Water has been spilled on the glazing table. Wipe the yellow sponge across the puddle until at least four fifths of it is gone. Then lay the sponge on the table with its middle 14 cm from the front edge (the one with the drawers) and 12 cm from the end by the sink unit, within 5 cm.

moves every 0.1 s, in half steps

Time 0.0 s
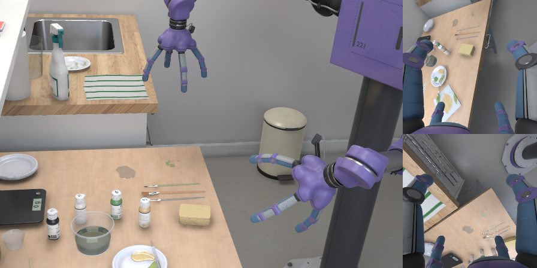C528 R491697718500600500531500405195t500390679i609500679m500609679r391500679 L566705552444567550557487581195t500610679i610500679m500390679r390500679

hold
R501502494497502500500
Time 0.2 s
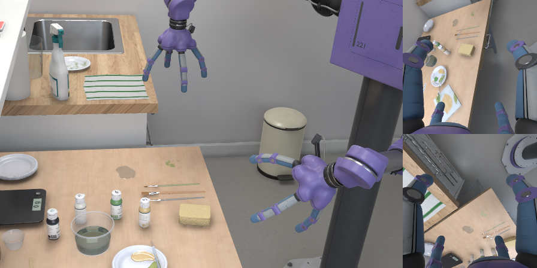C528 R491697718500600500531500405195t500390679i609500679m500609679r391500679 L566705552444567550557487581195t500610679i610500679m500390679r390500679

R502504489493502497500t500501500i499500500m500499500r501500500
R503508476485506493500
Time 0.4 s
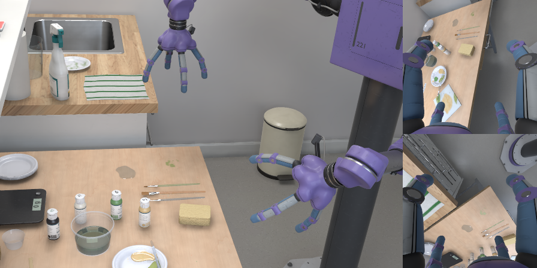C528 R492698716501600496530496405195t500391679i609500679m500609679r391500679 L566705552444567550557487581195t500610679i610500679m500390679r390500679

R505514462476510490500
R507516451470512489500
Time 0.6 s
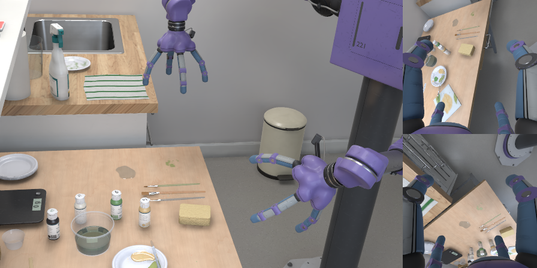C528 R493699711505599487526486404195t500391679i608500679m500608679r392500679 L566705552444567550557487581195t500610679i610500679m500390679r390500679

R507516448467512489500t500501500
R505516448467512489500
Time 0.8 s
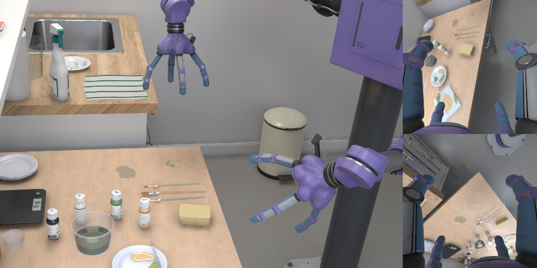C528 R493701705508597475521474406195t500392679i608500679m500608679r392500679 L566705552444567550557487581195t500610679i610500679m500390679r390500679

R506518447466514490500i499500500m500499500r501500500
R507518448466514490500t500502501i496500501m500496501r504500501
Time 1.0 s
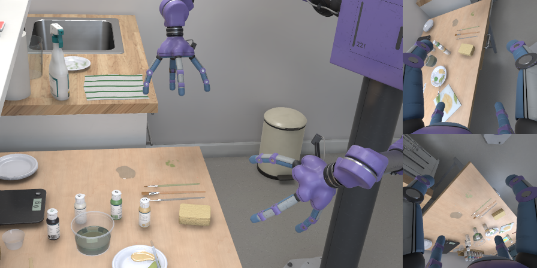C528 R494702699510593464515462409195t500392679i608500679m500608679r392500679 L566705552444567550557487581195t500610679i610500679m500390679r390500679

R509518450464514491500t500506502i490500503m500490503r510500503
R507516451465514493500t500503501i497500501m500497501r503500501
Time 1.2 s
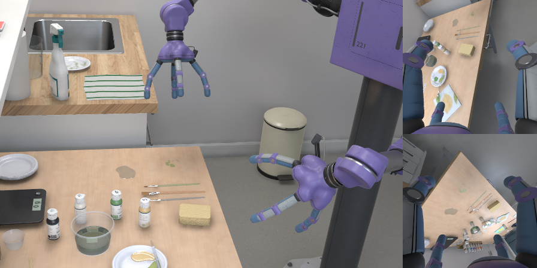C528 R495704693511587452509451413187t500396680i602500681m500603681r397500681 L566705552444567550557487581195t500610679i610500679m500390679r390500679

R510516451465514493500t500506501i492500502m500492502r508500502
R509516454467516494500t500499499i501500499m500501499r499500499
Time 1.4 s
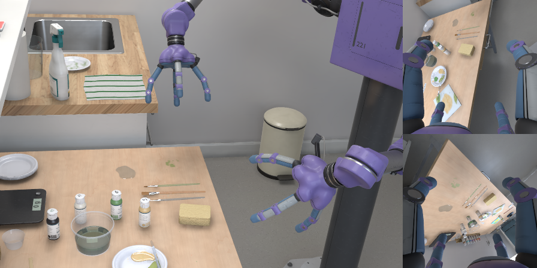C528 R496705688510580442503441419182t500398681i600500681m500600681r400500681 L566705552444567550557487581195t500610679i610500679m500390679r390500679

R512516457465516495500t500503500i494500501m500493501r506500501
R512514462466518497500t500496498i506500497m500506497r494500497
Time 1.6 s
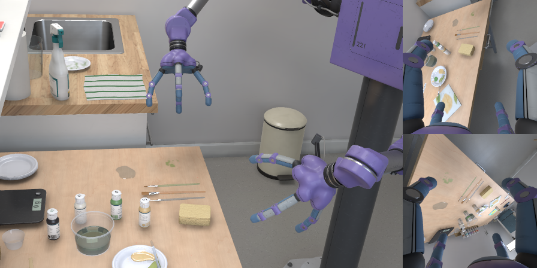C528 R497707683507573432498432427180t500398680i599500681m500599681r401500681 L566705552444567550557487581195t500610679i610500679m500390679r390500679

R512512462466518497500i505500498m500505498r495500498
R512510465467520499500
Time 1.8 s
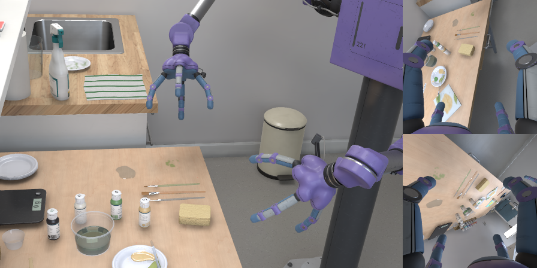C528 R497707680504566425494425434186t500396679i602500680m500602680r398500680 L566705552444567550557487581195t500610679i610500679m500390679r390500679

R511512470470522499500t500499500i502500499m500502499r498500499
R510508476474522501500t500501500
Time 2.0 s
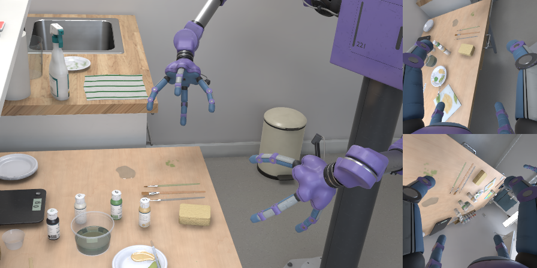C528 R499708676496556417487418445190t500395679i604500679m500604679r396500679 L566705552444567550557487581195t500610679i610500679m500390679r390500679

R509506479480518499500t500501500
R509502481483516500500
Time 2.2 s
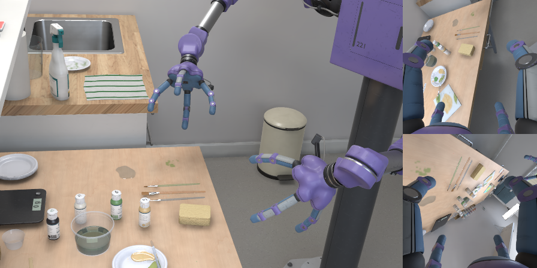C528 R499709674491550414484414451188t500396679i604500679m500604679r396500679 L566705552444567550557487581195t500610679i610500679m500390679r390500679

R507502485486516500500i499500500r501500500
R506502488486514500500
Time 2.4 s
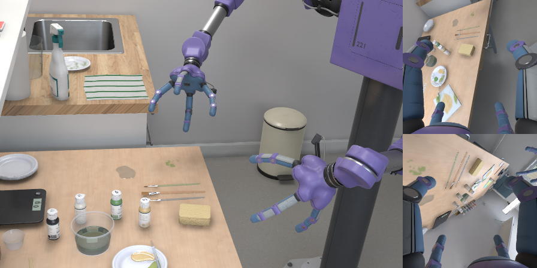C528 R500709672486546412482412457188t500396679i604500679m500604679r396500679 L566705552444567550557487581195t500610679i610500679m500390679r390500679

R506502491488514501500
R504504495491514501500
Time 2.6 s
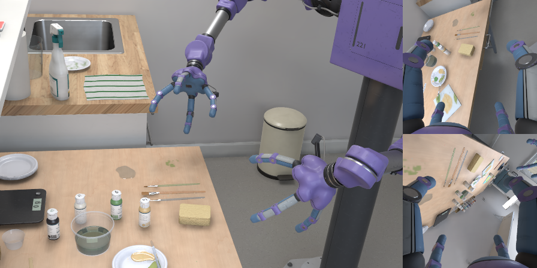C528 R500709671482542411480410461188t500396679i603500679m500604679r397500679 L566705552444567550557487581195t500610679i610500679m500390679r390500679

R505502494493514500500m500499500
R507502490490520500500t500501500
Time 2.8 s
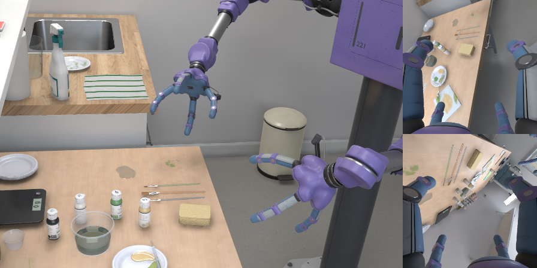C528 R500709671477540411478409465188t500396679i603500679m500604679r397500679 L566705552444567550557487581195t500610679i610500679m500390679r390500679

R511502485487528499500t500502500i499500500m500498500r501500500
R513500481488532496500t500504501i494500501m500495501r506500501
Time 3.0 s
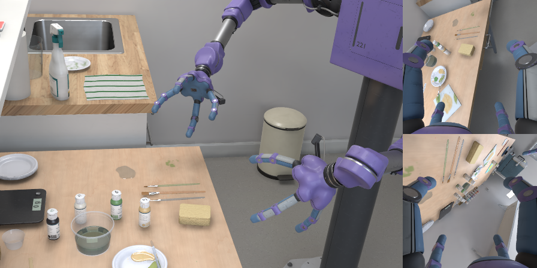C528 R501709669467536412474408472185t500397679i603500679m500602679r397500679 L566705552444567550557487581195t500610679i610500679m500390679r390500679

R514500475490532493500t500502500i498500500m500498500r502500500
R512500469493528490500t500503501i495500501m500495501r505500501
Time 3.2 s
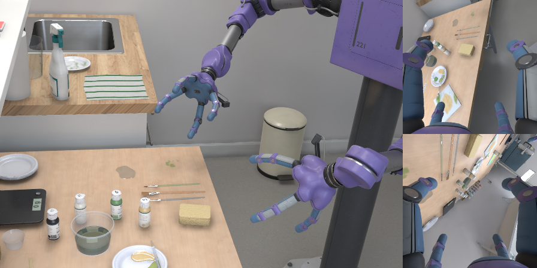C528 R501709667459534415470407478181t500399679i600500679m500600679r400500679 L566705552444567550557487581195t500610679i610500679m500390679r390500679

R518504460496526488500t500507501i490500502m500489502r510500502
R526504450498524484500t500501500i500500499m500500499r500500499
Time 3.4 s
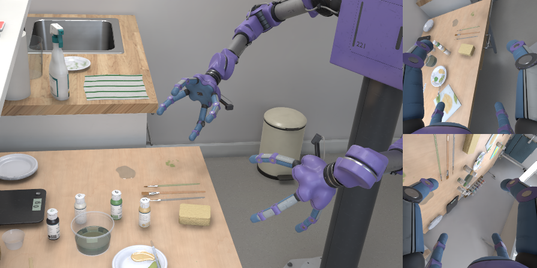C528 R503709663453534419464408482172t500403680i595500680m500594680r405500680 L566705552444567550557487581195t500610679i610500679m500390679r390500679

R524502441501516480500t500501500i498500500m500498500r502500500
R519502437502508479500t500496499i506500499m500506499r494500499
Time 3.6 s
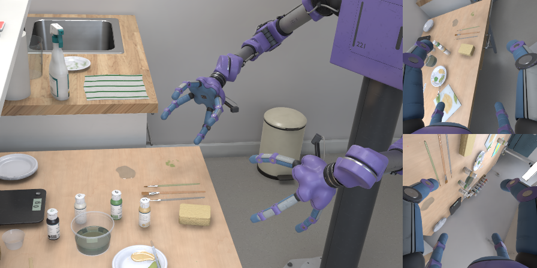C528 R505709657452538421457411484174t500402680i596500680m500596680r404500680 L566705552444567550557487581195t500610679i610500679m500390679r390500679

R515504438503504480500t500499499i503500499m500503499r497500499
R512506430505500479500
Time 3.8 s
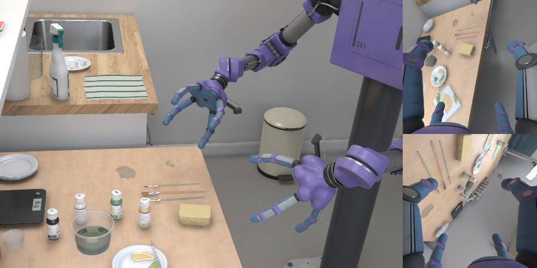C528 R507710650454542422450415483178t500401679i599500679m500599679r401500679 L566705552444567550557487581195t500610679i610500679m500390679r390500679

R511510419507496475500
R513514408509490474500t500501500i499500500m500499500r501500500
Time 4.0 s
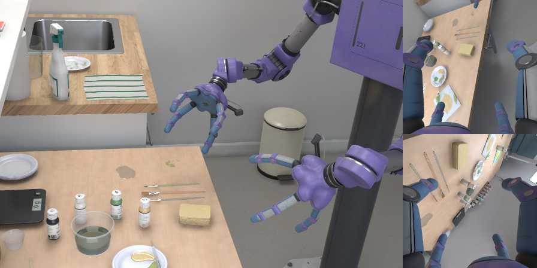C528 R508711641460548422443420480178t500401679i599500679m500599679r401500679 L566705552444567549557487581195t500610679i610500679m500390679r390500679

R513518400509486474500i499500500m500499500
R510522397510484476500
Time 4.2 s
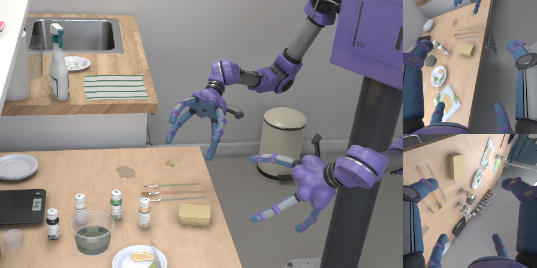C528 R509714630469553421437426475177t500402679i598500679m500598679r401500679 L566705552444567549557487581195t500610679i610500679m500390679r390500679

R510526397513484476500
R513526398513484476500
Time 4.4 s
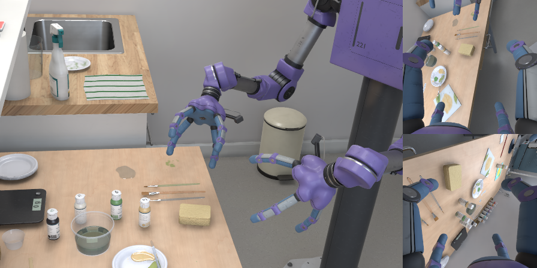C528 R511717619479559422433433468176t500402679i598500679m500598679r402500679 L566705552444567549557487581195t500610679i610500679m500390679r390500679

R513528398514484478500
R512528403515486480500
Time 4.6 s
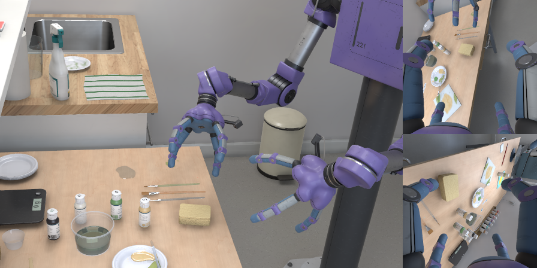C528 R513720608488564424430440460176t500402679i598500679m500598679r402500679 L566705552444567549557487581195t500610679i610500679m500390679r390500679

R512524410513488484500
R511518429511492487500
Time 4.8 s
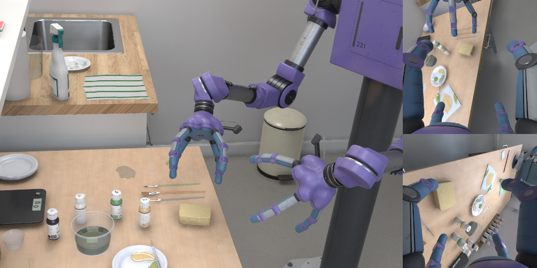C528 R514722599496568426429446455176t500402679i598500679m500598679r402500679 L566705552444567549557487581195t500610679i610500679m500390679r390500679

R508512453507496493500
R504508475505498497500
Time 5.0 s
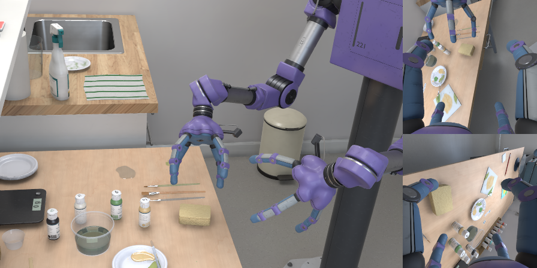C528 R515724594498569428428449453176t500402679i598500679m500598679r402500679 L566705552444567549557487581195t500610679i610500679m500390679r390500679

R500504490
R499500498
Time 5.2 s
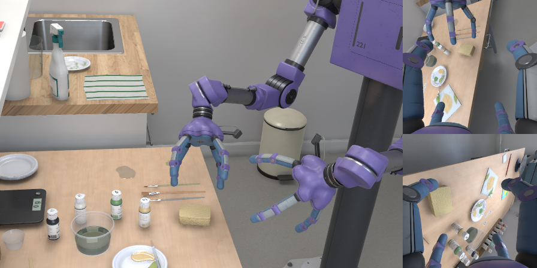C528 R515724594499570429428450452176t500402679i598500679m500598679r402500679 L566705552444567550557487581195t500610679i610500679m500390679r390500679

hold
hold
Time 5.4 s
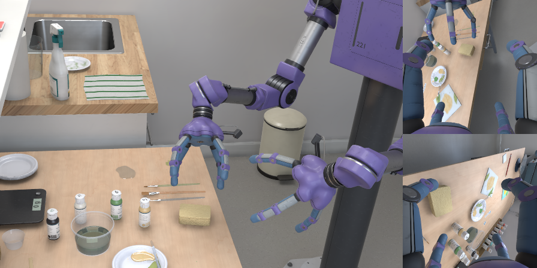C528 R515724594498570429428449452176t500402679i598500679m500598679r402500679 L566705552444567550557487581195t500610679i610500679m500390679r390500679

R498512494i499500500m500499500
R498524484t500504501i494500501m500494501r506500501
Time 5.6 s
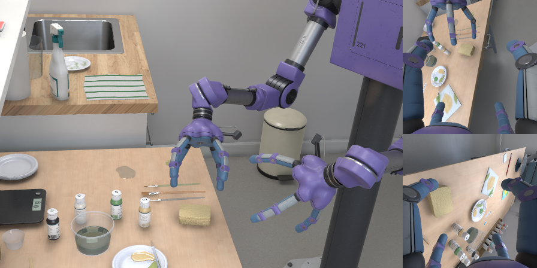C528 R515726593498570429428450452176t500402679i598500679m500598679r402500679 L566705552444567550557487581195t500610679i610500679m500390679r390500679

R500540473t500504500i496500500m500496500r504500500
R500552466t500504501i494500501m500494501r505500501
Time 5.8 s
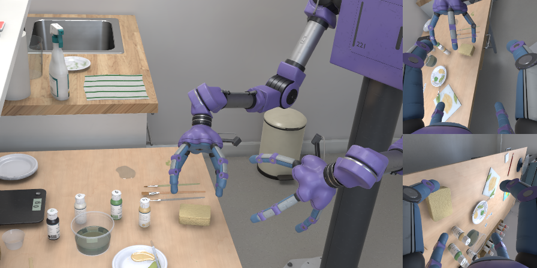C528 R515730590499570429428450452169t500405679i594500679m500594679r406500679 L566705552444567549557487581195t500610679i610500679m500390679r390500679

R500554468t500502500i497500500m500497500r503500500
R500550476t500502500i496500500m500496500r504500500
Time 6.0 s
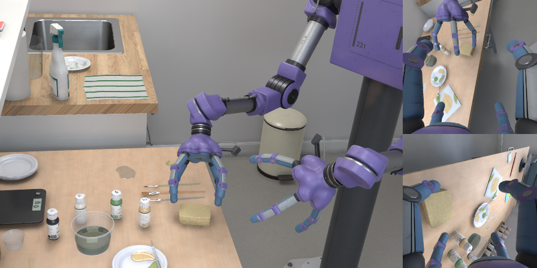C528 R515736586499570429428450452165t500407680i592500679m500592679r408500679 L566705552444567549557487581195t500610679i610500679m500390679r390500679

R500546486500500500500t500502499
R500540490t500503499i496500499m500496499r503500499
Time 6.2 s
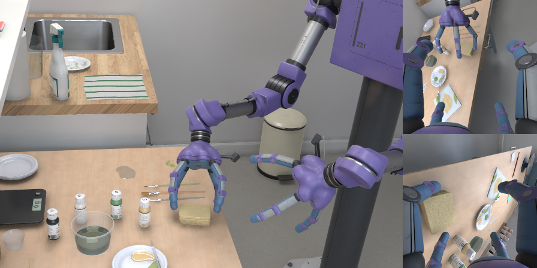C528 R515740585499570429428450452162t500408679i590500679m500590679r409500679 L566705552444567549557487581195t500610679i610500679m500390679r390500679

R500532493t500503500m500497500r504500500
R500526497t500504500i496500500m500495500r504500500
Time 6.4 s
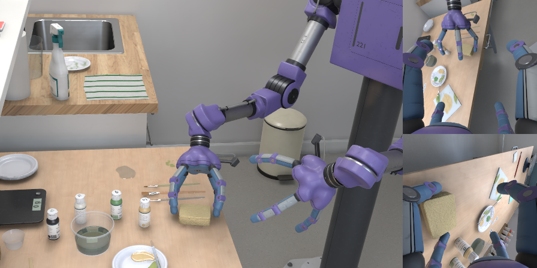C528 R515744584499570429428450452158t500410679i587500679m500587679r412500679 L566705552444567550557487581195t500610679i610500679m500390679r390500679

R500516500t500504500i497500500r504500500
R500508503t500504500i495500500m500495500r504500500
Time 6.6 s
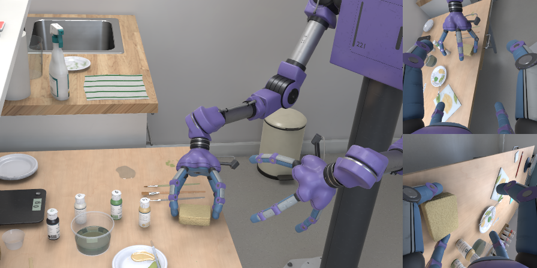C528 R515745584499570428428450452152t500413679i585500679m500585679r414500679 L566705552444567550557487581195t500610679i610500679m500390679r390500679

R500502503t500503500r504500500
R500502503t500503500i495500500m500495500r505500500
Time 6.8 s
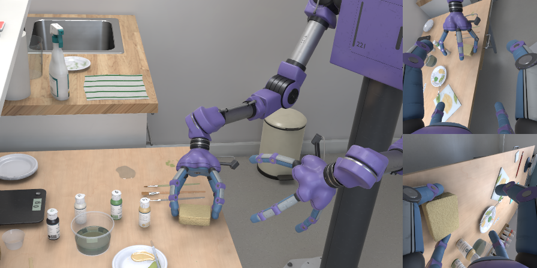C528 R515746585499570428428450452148t500415679i583500679m500583679r416500679 L566705552444567550557487581195t500610679i610500679m500390679r390500679

R500502503t500503500i496500500r505500500
R500504503t500504500i494500500m500495500r505500500
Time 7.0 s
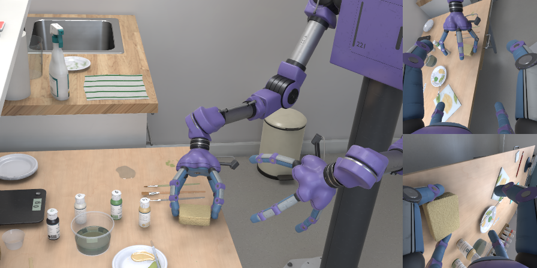C528 R515746585499570429428450452144t500416679i580500679m500580679r420500679 L566705552444567550557487581195t500610679i610500679m500390679r390500679

R500504503t500504500m500496500r505500500
R501504504t500509500i494500500m500495500r505500500
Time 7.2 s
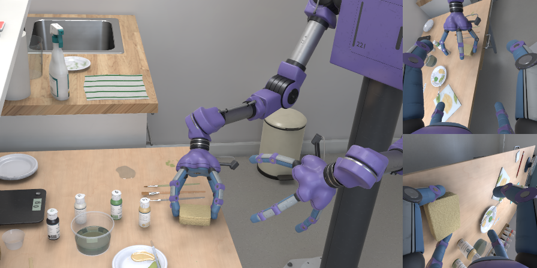C528 R515746585499570429428450452139t500419679i577500679m500577679r422500679 L566705552444567550557487581195t500610679i610500679m500390679r390500679

Rt500504500m500496500r505500500
R501502502t500508500i495500500m500495500r505500500
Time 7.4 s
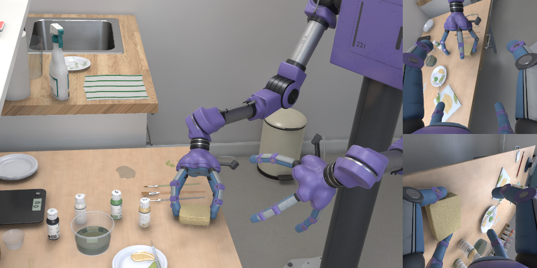C528 R515747586499570428428450452133t500422679i574500679m500575679r424501679 L566705552444567550557487581195t500610679i610500679m500390679r390500679

R500504503t500502500m500496500r505499500
R501504504t500509500i495500500m500495500r505499500
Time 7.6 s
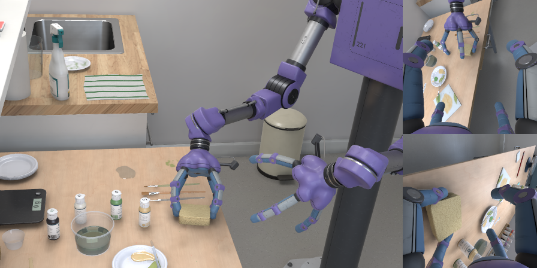C528 R515747586499570429428450452128t500425679i572500679m500572679r425501679 L566705552444567550557487581195t500610679i610500679m500390679r390500679

R501504504t500505500m500495500r505499500
Ri495500500m500495500r505499500
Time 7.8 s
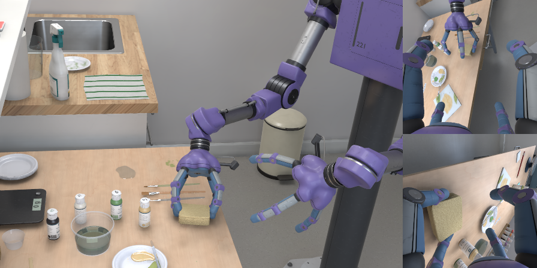C528 R515747586499570429428450452122t500428679i570500679m500570679r426502679 L566705552444567550557487581195t500610679i610500679m500390679r390500679

R500504503t500505500
Rr505498500
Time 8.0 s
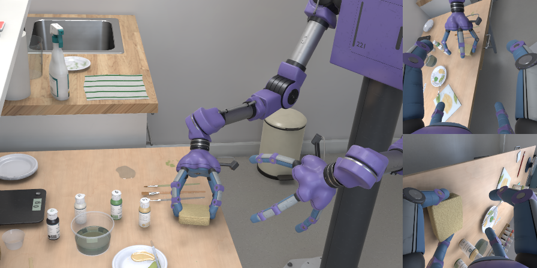C528 R515748587499570429428450452119t500429679i567500679m500568679r428502679 L566705552444567550557487581195t500610679i610500679m500390679r390500679

Rr505498500
hold
